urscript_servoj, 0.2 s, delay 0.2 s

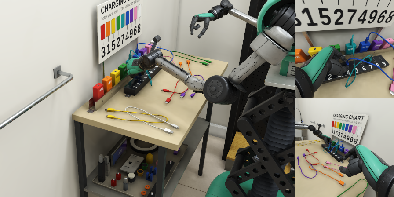R joints 4 39 15 95 100 -73 -37, 459 -303 163, 6 62 -78, 78 45 42, 14, tips 15 27 124, 15 67 126, 6 44 74, -10 40 66, -22 39 60. L joints 33 14 -30 76 38 -45 37, 608 27 57, 5 -63 -78, -100 -7 0, 2, tips 14 -36 124, 17 -60 127, 7 -45 62, -10 -43 56, -22 -42 50. Torso joints 309. Base. Camera 2 1328 744, 34 -80 -50, -91 -42 4
servoj([0.0666, 0.6871, 0.2652, 1.6561, 1.7518, -1.2654, -0.6520]) # right
rq_move(218) # right
set_thumb([0.015, 0.027, 0.124]) # right
set_index([0.015, 0.067, 0.126]) # right
set_middle([0.006, 0.044, 0.074]) # right
set_ring([-0.010, 0.040, 0.066]) # right
set_little([-0.022, 0.039, 0.060]) # right
servoj([0.5683, 0.2436, -0.5213, 1.3262, 0.6577, -0.7912, 0.6536]) # left
rq_move(250) # left
set_thumb([0.014, -0.036, 0.124]) # left
set_index([0.017, -0.060, 0.127]) # left
set_middle([0.007, -0.045, 0.062]) # left
set_ring([-0.010, -0.043, 0.056]) # left
set_little([-0.022, -0.042, 0.050]) # left
set_torso([0.309])
set_base([0.000, 0.000, 0.0000])

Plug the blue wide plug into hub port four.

servoj([0.0715, 0.6877, 0.2618, 1.6520, 1.7511, -1.2656, -0.6516]) # right
set_index([0.015, 0.067, 0.125]) # right
set_middle([0.006, 0.044, 0.075]) # right
set_little([-0.021, 0.039, 0.060]) # right
servoj([0.5687, 0.2370, -0.5277, 1.2969, 0.6628, -0.7792, 0.6389]) # left
rq_move(255) # left
set_thumb([0.020, -0.075, 0.102]) # left
set_index([0.024, -0.020, 0.104]) # left
set_ring([-0.010, -0.043, 0.055]) # left
set_base([0.000, 0.000, 0.0004])
